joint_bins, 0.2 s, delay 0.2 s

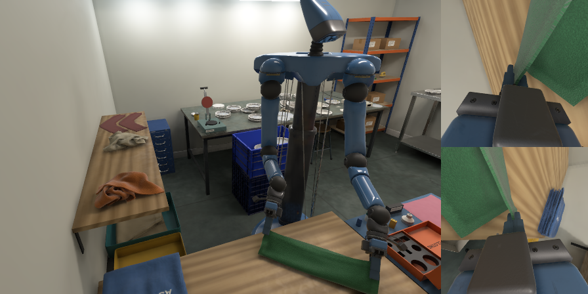R joints -12 10 87 -22 -51 -61, 657 -161 880, 76 -14 -64, 63 -11 77, 3. L joints 5 28 57 20 -38 -116, 764 234 864, 76 -14 -64, -63 11 -77, 7. Torso joints 709. Base. Camera 1465 -145 1676, -87 -23 -44, -25 97 -2

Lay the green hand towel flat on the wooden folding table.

124 120 132 120 133 137 0 129 119 137 131 130 124 17 128 128 128 128
